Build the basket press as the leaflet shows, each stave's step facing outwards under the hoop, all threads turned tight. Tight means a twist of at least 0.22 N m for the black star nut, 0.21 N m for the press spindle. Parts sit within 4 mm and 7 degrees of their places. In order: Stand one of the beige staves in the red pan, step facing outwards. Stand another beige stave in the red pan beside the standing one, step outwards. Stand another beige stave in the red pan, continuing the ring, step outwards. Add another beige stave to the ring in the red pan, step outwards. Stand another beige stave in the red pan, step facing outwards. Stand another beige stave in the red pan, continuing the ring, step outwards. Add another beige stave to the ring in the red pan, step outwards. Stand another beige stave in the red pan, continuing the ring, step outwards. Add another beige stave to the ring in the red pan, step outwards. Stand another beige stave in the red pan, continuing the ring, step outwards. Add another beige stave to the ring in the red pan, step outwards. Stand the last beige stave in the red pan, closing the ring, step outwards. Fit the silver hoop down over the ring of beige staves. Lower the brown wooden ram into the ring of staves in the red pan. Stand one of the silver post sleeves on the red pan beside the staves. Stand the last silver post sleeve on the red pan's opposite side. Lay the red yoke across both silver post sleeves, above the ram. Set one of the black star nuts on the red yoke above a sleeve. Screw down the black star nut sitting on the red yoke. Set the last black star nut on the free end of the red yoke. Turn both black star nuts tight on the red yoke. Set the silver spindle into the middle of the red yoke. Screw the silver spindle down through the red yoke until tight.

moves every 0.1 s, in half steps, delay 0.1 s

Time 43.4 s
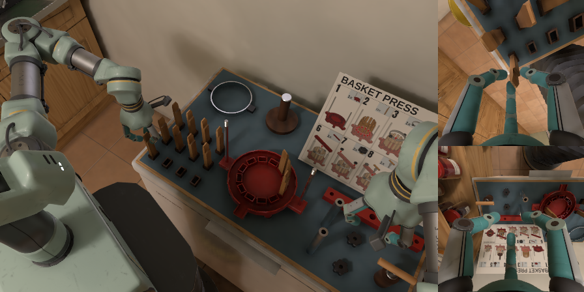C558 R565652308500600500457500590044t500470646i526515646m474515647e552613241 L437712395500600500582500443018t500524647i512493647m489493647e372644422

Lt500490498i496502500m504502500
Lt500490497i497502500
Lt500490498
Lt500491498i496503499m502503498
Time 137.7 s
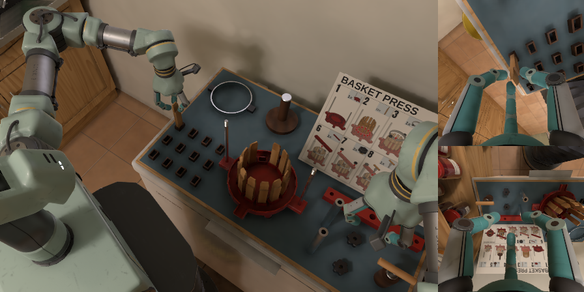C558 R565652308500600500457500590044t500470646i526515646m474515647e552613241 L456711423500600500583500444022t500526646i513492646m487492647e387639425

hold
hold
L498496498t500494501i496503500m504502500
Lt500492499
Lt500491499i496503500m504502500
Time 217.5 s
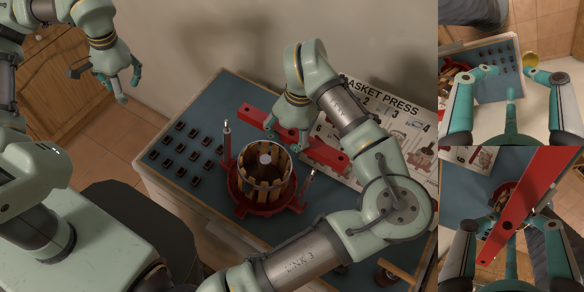C558 R533669365501600502443502418040t500470650i523514647m477515647e558618298 L435658394500600500405500530048t500532646i528484647m472484647e371623410

R429498487
R446496488504500498500
R466498491
R482498495502500500500
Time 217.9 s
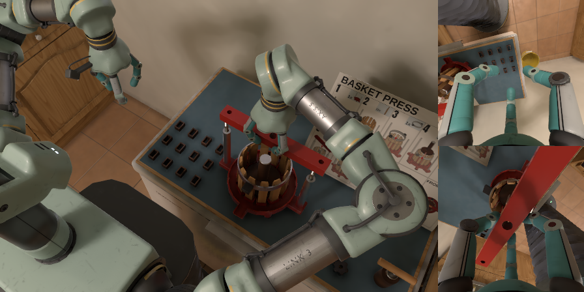C558 R522670364503600504442505418040t500470650i523514647m477515647e557619301 L434658394500600499405500530048t500532646i528484647m472484647e371623410

R494500496
R498502496
R498504496
R498506496
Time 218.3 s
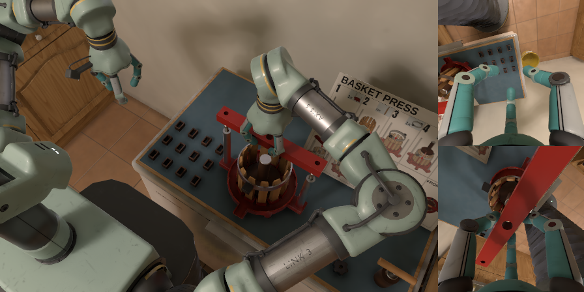C558 R522671363503600504442505418040t500470650i523514647m477515647e557619301 L435658394500600500405500530048t500532646i528484647m472484647e371623410

R498508496
R500508496
hold
hold
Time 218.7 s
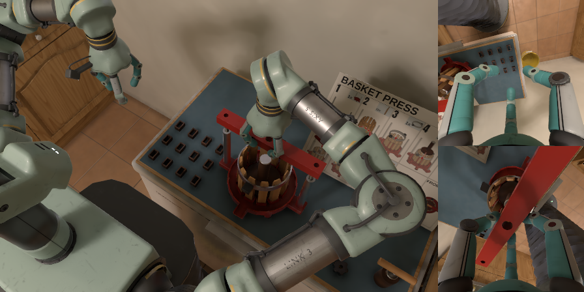C558 R522673363503600504442505418040t500470650i523514647m477515647e557621301 L434658394500600500405500530048t500532646i528484647m472484647e371623410

R498496498
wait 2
R498496498
R498500498
R498506496
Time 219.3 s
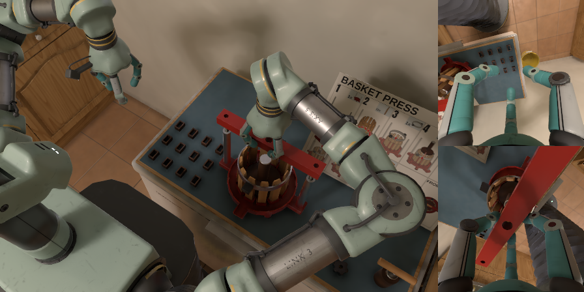C558 R522673363503600504442505418040t500470650i523514647m477515647e557621301 L434658394500600500405500530048t500532646i528484647m472484647e371623410

R498508496
R500508496
R500508498
R500508498
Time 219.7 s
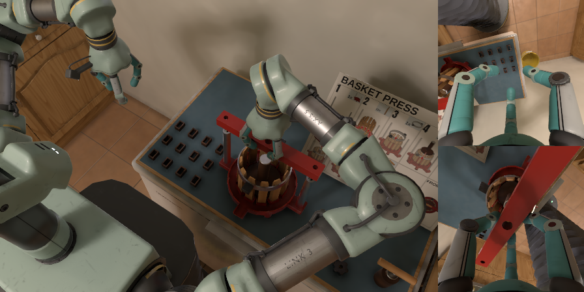C558 R522675363503600504442505418040t500470650i523515647m477515647e558622302 L434658394500600500405500530048t500532646i528484647m472484647e371623410

R498508496
R498510496
R498510496
R498510498
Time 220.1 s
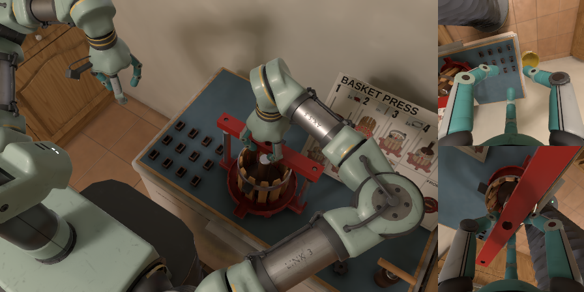C558 R522677363503600504442505418040t500470650i523514647m477515647e558624302 L434658394500600500405500530048t500532646i528484647m472484647e371623410

R500508498
R500508498
R500508496
R498508496
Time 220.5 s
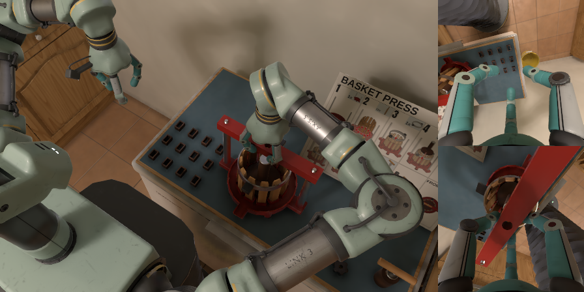C558 R522680364503600504442505418040t500470650i523514647m477515647e559626302 L434658394500600500405500530048t500532646i528484647m472484647e371623410

R498508496
R498508496
R498510498
R498508498
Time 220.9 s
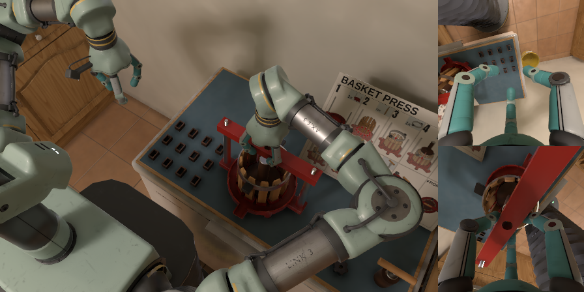C558 R522682363503600504442505418040t500470650i523514647m477515647e559627302 L434658394500600500405500530048t500532646i528484647m472484647e371623410

hold
R498494496
hold
hold
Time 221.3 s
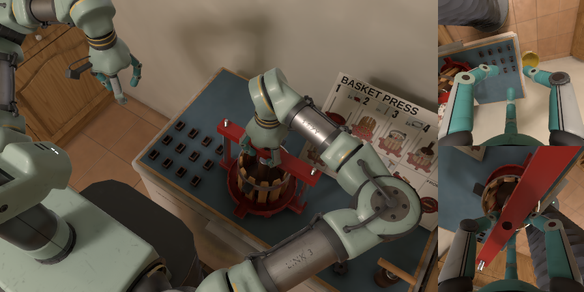C558 R521683363503600504442505418040t500470650i523514647m477515647e559627302 L434658394500600500405500530048t500532646i528484647m472484647e371623410

R500494498
hold
hold
Rt500503498i508505500m492505500
Rt500490499
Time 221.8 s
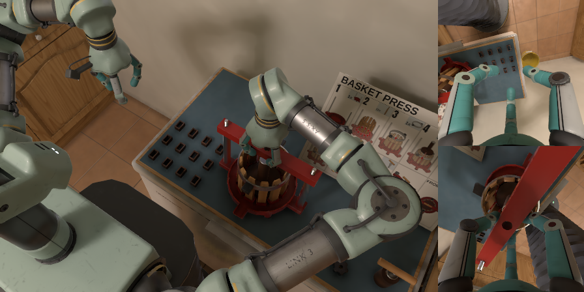C558 R522683363503600504442505418040t500470650i523514647m477515647e559627302 L434658394500600499405500530048t500532646i528484647m472484647e371623410

Rt500492497i508504499m492504499
Rt500490498i509504499m491504499
R500502496t500490499i506502500m494502500
Rt500496499i503501500m497501500
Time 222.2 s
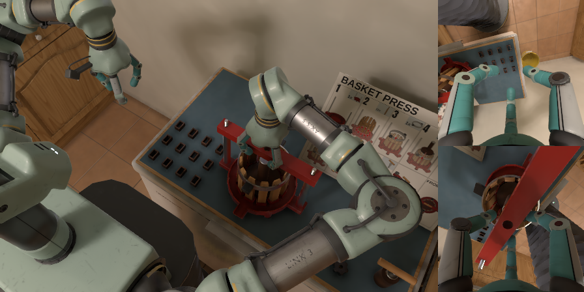C558 R521682363503600504442505418059t500462648i531519646m468520647e559627302 L434658394500600500405500530048t500532646i528484647m472484647e371623410

Rt500501499m500499500
Ri499499500
Rt500503500
Ri500499500
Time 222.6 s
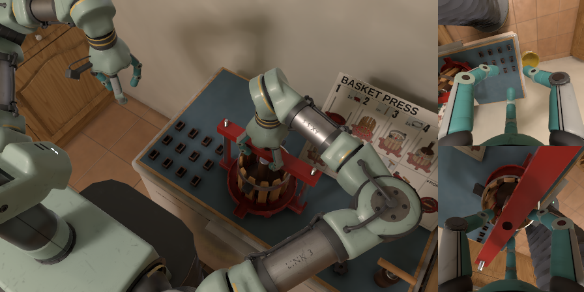C558 R522683363503600504442505418064t500459647i534520647m465520647e559627302 L434658394500600500405500530048t500532646i528484647m472484647e371623410

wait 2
R498484498t500504500i496498500m504498500
R500468498t500504499i496498499m504497499
R506440494500498500500t500511497i487493496m513492496
R517422485500492500500t500502500i497499500m503498500
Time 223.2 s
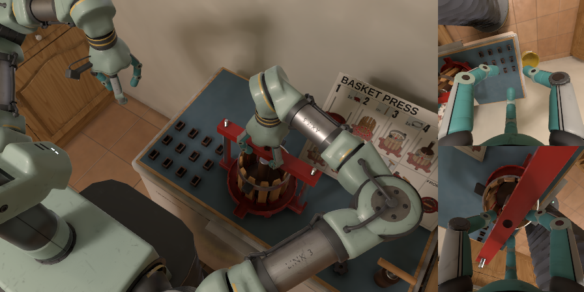C558 R522680363503600504443505418051t500466646i529517645m471517645e559625302 L434658394500600500405500530048t500532646i528484647m472484647e371623410

R547418464500482500500t500509498i490494497m511494497
R578432441498470500500t500496501i505503502m496503502
R609458420498460500500t500496501
R629484407496452500500
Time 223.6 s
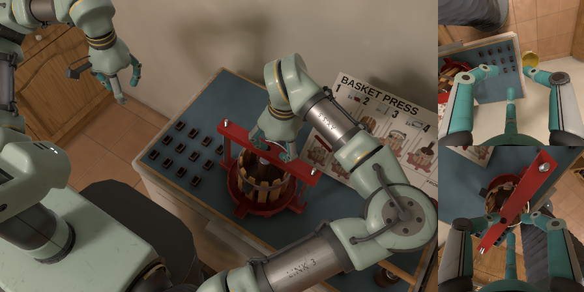C558 R529669358502600504451505413045t500469645i526515645m475515645e559620295 L434658394500600499405500530048t500532646i528484647m472484647e371623410

R638514403496450500500
R641536405496448498500
R639558411498446498500m499500500
R635574417498446498500
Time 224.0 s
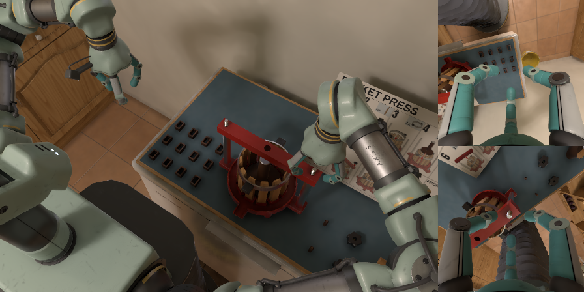C558 R550672344501600503475503403054t500465646i530518646m470517647e565620276 L435658394500600500405500530048t500532646i528484647m472484647e371623410

R627590421496446500500
R619604427496446500500
R608618434496446500500
R596632442498446498500
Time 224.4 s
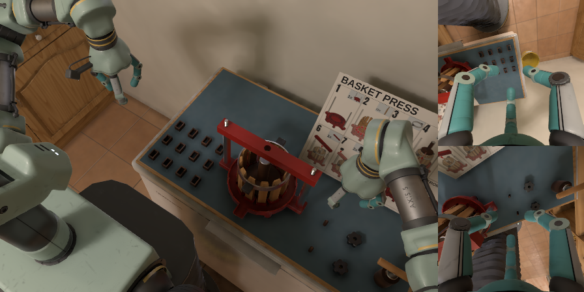C558 R572688331500600502507502400054t500465646i530518646m470517647e568631259 L435658394500600500405500530048t500532646i528484647m472484647e371623410

R578646453498446498500
R561654464498448498500
R541648474498456500500
R525634483500466500500
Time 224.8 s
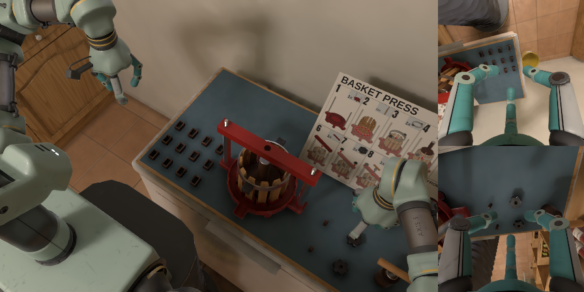C558 R583708325500600500531500405054t500465646i530518646m470517647e569638256 L435658394500600500405500530048t500532646i528484647m472484647e371623410

R512604490500478500500
R504576494
R500544496
R498520498
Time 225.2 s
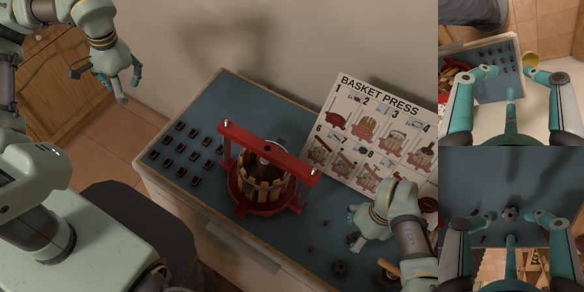C558 R585726324500600500543500410054t500465646i530518646m470517647e570647257 L435658394500600500405500530048t500532646i528484647m472484647e371623410

hold
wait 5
R496496500
hold
hold
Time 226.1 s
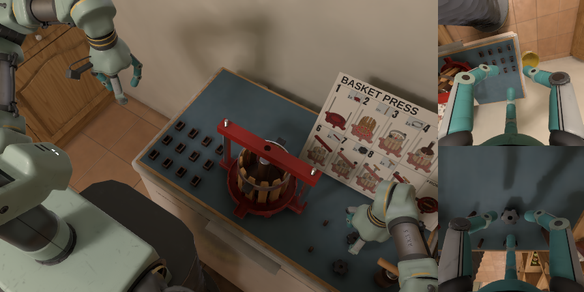C558 R585727324500600500543500410054t500465646i530518646m470517647e570647257 L435658394500600500405500530048t500532646i528484647m472484647e371623410

R496502500
R496512500500504500500
R496528500
R496540500
R496542498
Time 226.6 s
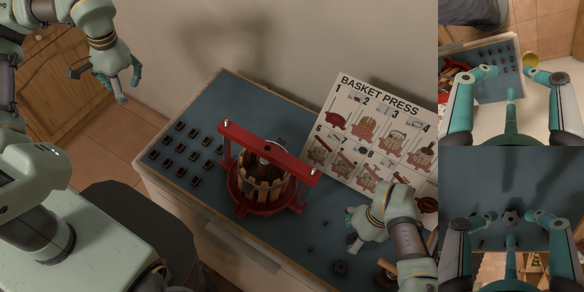C558 R585729324500600500542500409054t500465646i530518646m470517647e570649258 L435658394500600500405500530048t500532646i528484647m472484647e371623410

R496534498
R496520498
hold
hold
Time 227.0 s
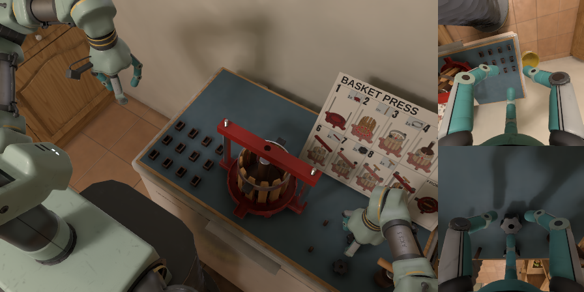C558 R585735324500600500541500409054t500465646i530518646m470517647e570651259 L435658394500600500405500530048t500532646i528484647m472484647e371623410

hold
hold
Rt500504500i496498500m504498500
hold
Rt500504500i496497500m504498500
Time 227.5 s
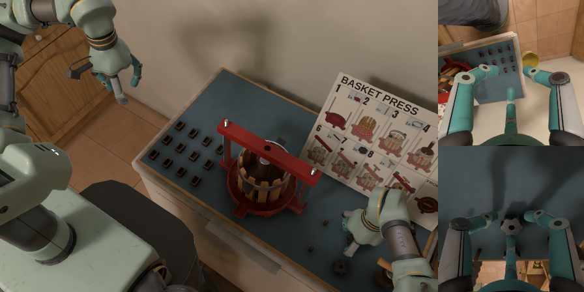C558 R585735324500600500541500409050t500467646i529517646m471516647e570651259 L435658394500600500405500530048t500532646i528484647m472484647e371623410

Rt500504500i496497500m504498500
Rt500504500i496498500m504498500
Rt500504500i496498500m504498500
Rt500504500i496498500m504498500
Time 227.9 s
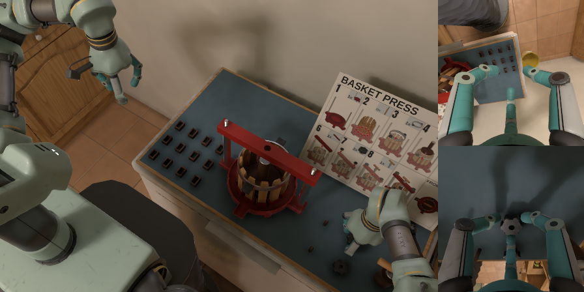C558 R585735324500600500541500409039t500473646i523514646m477514647e570651259 L435658394500600500405500530048t500532646i528484647m472484647e371623410

Rt500504500i496498500m504497500
Rt500504500i496498500m504497500
Rt500504500i496497500m504497500
Rt500501500i499499500m501499500
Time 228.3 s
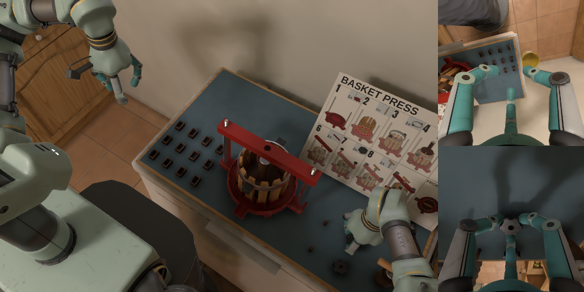C558 R585735324500600500541500409031t500477647i520512647m480511647e570651259 L435658394500600500405500530048t500532646i528484647m472484647e371623410

Rt500508497i489494495m511494495
Rt500516492i480488488m521488488
Rt500521489i474485483m526485483
R498490498m525486484
R498476498i476486485
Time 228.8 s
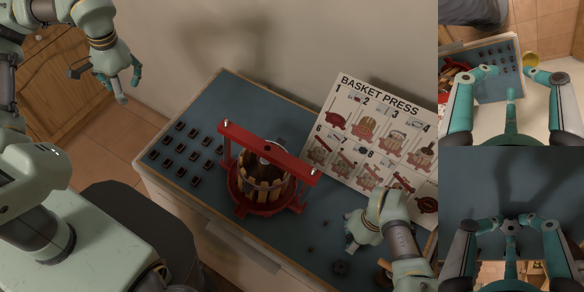C558 R585735324500600500541500409027t500479646i518511646m482510646e570651259 L435658394500600500405500530048t500532646i528484647m472484647e371623410

R498448500t500519491e502474496
R496414500e500458492 Le502500500
R492376502
R486348505500498500500
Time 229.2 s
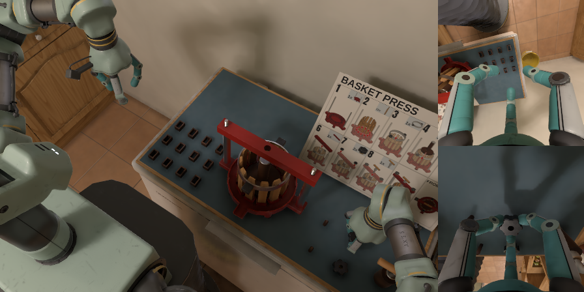C558 R585729324500600500541500409026t500479645i518511645m482510646e570648258 L435658394500600500405500530048t500532646i528484647m472484647e371623410

R478330511500496500500
R469322517500494500500
R455324526
R439330534500494500500
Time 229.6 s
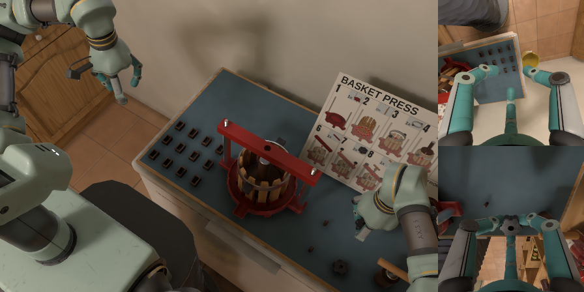C558 R582702326500600501543501410026t500479645i518511645m482510646e569635256 L435658394499600500405500530048t500532646i528484647m472484647e371623410

R422340545
R404352554498494500500
R388370564498494500500
R375390575498494500500
